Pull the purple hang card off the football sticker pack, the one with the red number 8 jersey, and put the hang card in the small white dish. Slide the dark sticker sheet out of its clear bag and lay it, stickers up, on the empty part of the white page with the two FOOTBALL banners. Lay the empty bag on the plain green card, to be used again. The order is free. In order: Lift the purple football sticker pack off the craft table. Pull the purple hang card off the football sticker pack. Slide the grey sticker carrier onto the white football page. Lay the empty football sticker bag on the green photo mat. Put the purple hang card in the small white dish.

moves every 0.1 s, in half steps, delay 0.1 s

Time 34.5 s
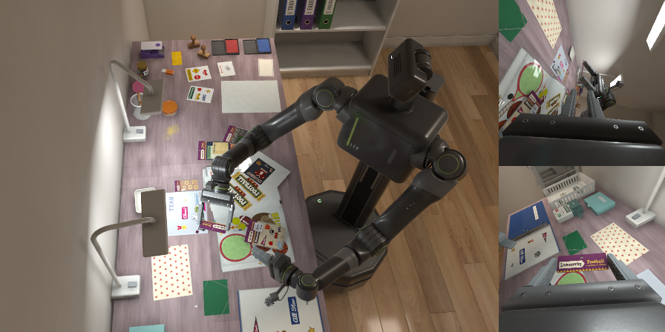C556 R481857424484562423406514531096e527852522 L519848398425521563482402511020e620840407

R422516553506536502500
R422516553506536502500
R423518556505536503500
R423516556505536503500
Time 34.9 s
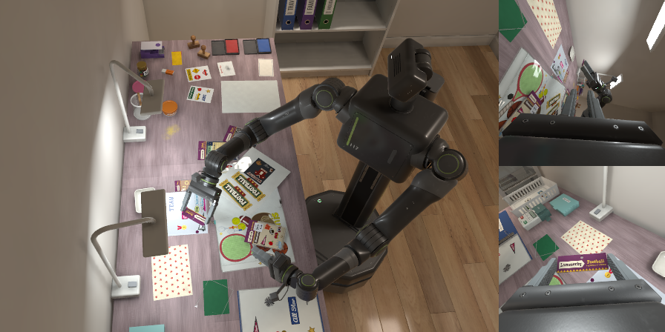C556 R464861436464564433417511555096e524849529 L519848398425521563482402511020e620840407

R424516555506536502500
R424514555506536502500
R424516557505534503500
R424516557505534503500
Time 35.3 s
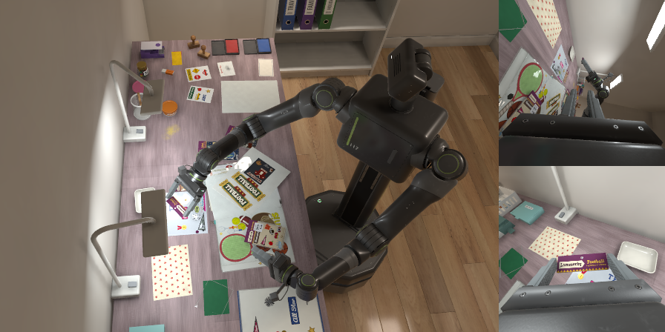C556 R446865448447566448435508576096e522846532 L519848398425521563482402511020e620840407

R426516558506536502500
R427514557506536502500
R427514557505536503500
R428518555505536503500
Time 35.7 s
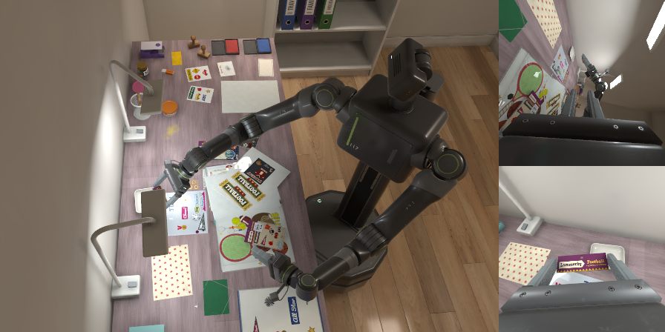C556 R431869460435567464454504589096e519843530 L519848398425521563482402511020e620840407

R431526555506534502500
R450538541506526502500
R478556521
R498550506499504502500
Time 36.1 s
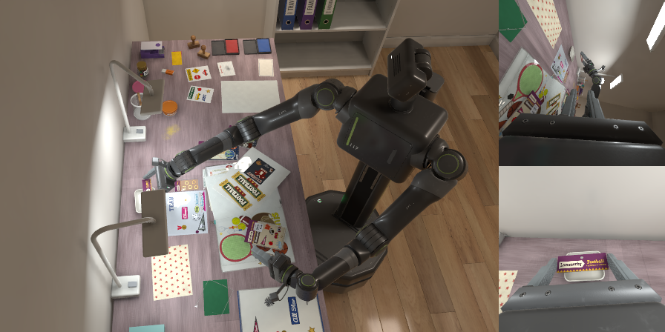C556 R415877471428567484478499598096e515840523 L519848398425521563482402511020e620840407

R504524501
hold
hold
hold
hold
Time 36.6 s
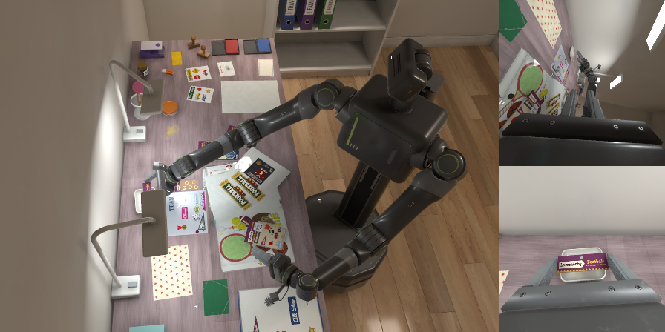C556 R415882472427567484479500598096e517841521 L519848398425521563482402511020e620840407

hold
L502498501
R503494502 L500498500
hold
hold
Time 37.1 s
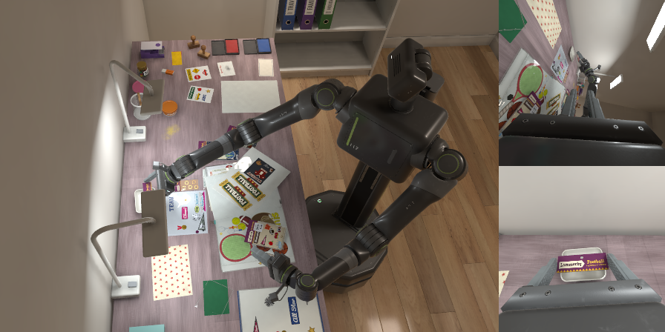C556 R415882472427567484479500598096e517841521 L518848398425521563482402511020e620839407

hold
R497514498
R491528496
R491532496
R492528497
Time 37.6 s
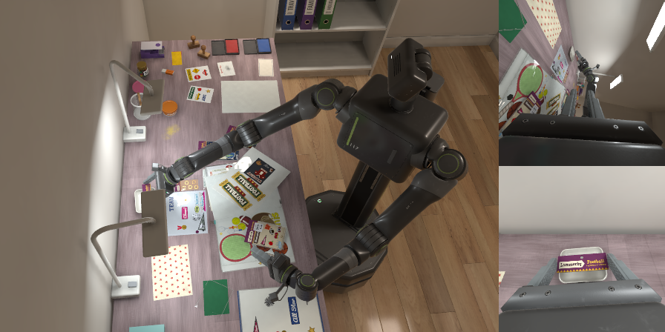C556 R414885471427567484479500598096e516841518 L519848398425521563482402511020e620839406

R498522499
R503514499502500501514
R506506502
R504500501500500500500
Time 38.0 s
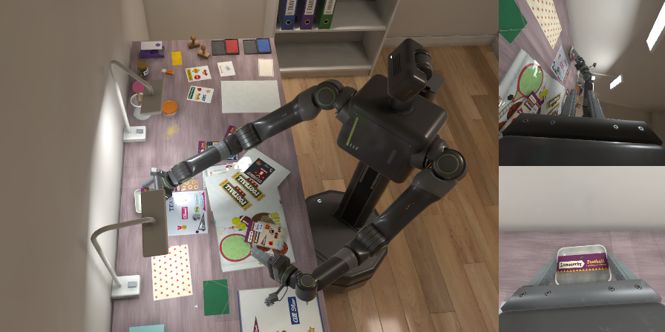C556 R412892471427567485479499598096e516840514 L518848398425521563482402511020e620839406

hold
hold
R504494501
hold
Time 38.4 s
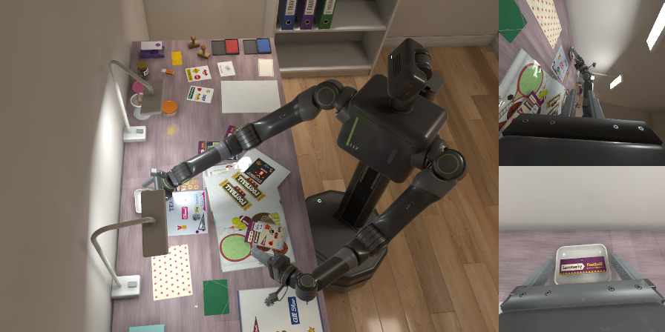C556 R412892471427567485479499598110e516839513 L519848398425521563482402511020e620839407

hold
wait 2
R512472503 L503498502500500500540
R523446506 L503498502500500500540
R536432510 L505496503500500500540
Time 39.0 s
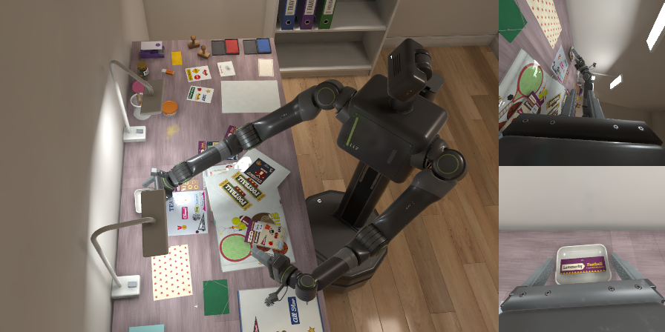C556 R413890471427567485479499598110e516840515 L518849398425521563482402511020e620839407

R548428511 L506496502500500500540
R557426512 L504498501500500500540
R563428511 L504498501500500500540
R557436512 L504498501500500500540
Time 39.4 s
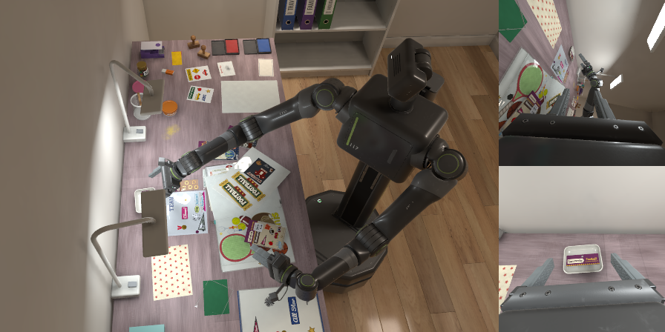C556 R422875473427567485479499598110e519843529 L519848398425521563482402511053e620839407

R548448511 L504498501500500500540
R527470506 L502498501500500500537
R509488501
hold
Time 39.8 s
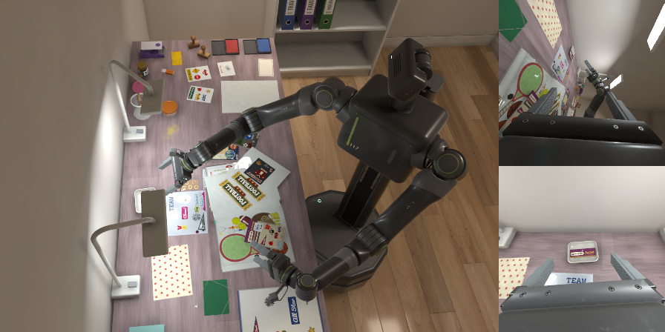C556 R432865475427567485479499598110e520843537 L519848398425521563482402510094e620839406

hold
hold
hold
hold
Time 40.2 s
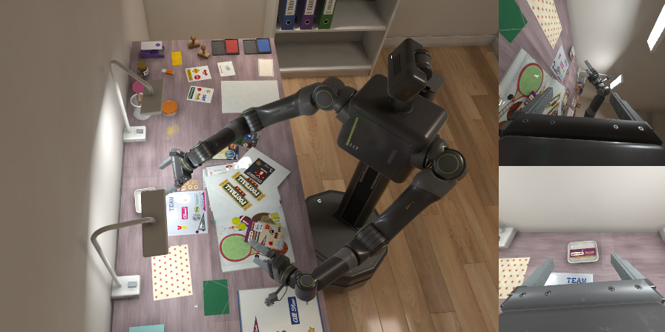C556 R432864475427567485479499598110e519843537 L518848398425521563481402510110e620839406

hold
hold
hold
hold
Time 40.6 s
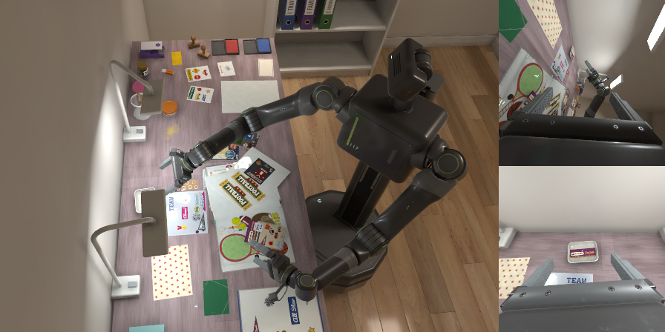C556 R432864475427567485479499598110e519843537 L518848398425521563481402510110e620839406

hold
hold
hold
hold
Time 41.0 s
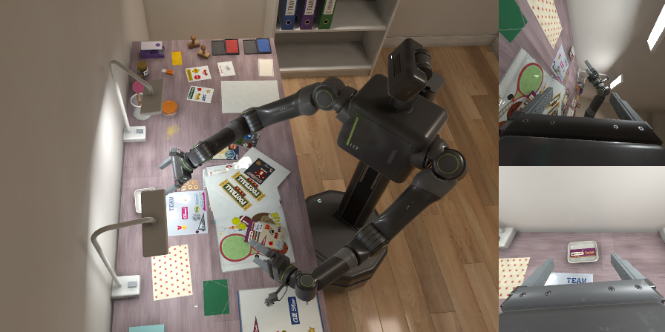C556 R432864475427567485479499598110e519843537 L518848398425521563481402510110e620839406

done
